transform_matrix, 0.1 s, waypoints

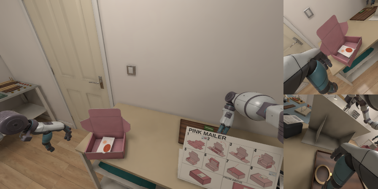R 628 -656 888, 0 0 -100, -63 78 0, 99, tips 21 -2 154, 30 117 155, 6 116 154. L 609 385 986, -8 4 -100, -82 57 9, 62, tips 21 -17 154, 30 -99 155, 6 -99 155. Base. Camera 152 -12 1542, 85 -11 -52, -13 -99 0
right matrix: -0.779 -0.627 0.005 0.628 -0.627 0.779 0.005 -0.656 -0.007 0.001 -1.000 0.888; gripper: 0.099; thumb: 0.021 -0.002 0.154; index: 0.030 0.117 0.155; middle: 0.006 0.116 0.154
left matrix: -0.574 -0.815 -0.077 0.609 -0.819 0.573 0.044 0.385 0.008 0.088 -0.996 0.986; gripper: 0.062; thumb: 0.021 -0.017 0.154; index: 0.030 -0.099 0.155; middle: 0.006 -0.099 0.155
base: 0.000 0.000 0.000

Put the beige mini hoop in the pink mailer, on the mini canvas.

right matrix: -0.779 -0.627 0.005 0.627 -0.627 0.779 0.003 -0.657 -0.006 -0.001 -1.000 0.852; gripper: 0.095; thumb: 0.021 0.000 0.154; index: 0.030 0.116 0.155; middle: 0.006 0.115 0.155
left matrix: -0.569 -0.818 -0.081 0.610 -0.822 0.568 0.038 0.385 0.015 0.088 -0.996 0.986; gripper: 0.063; thumb: 0.022 -0.016 0.153; index: 0.030 -0.100 0.155; middle: 0.006 -0.100 0.155
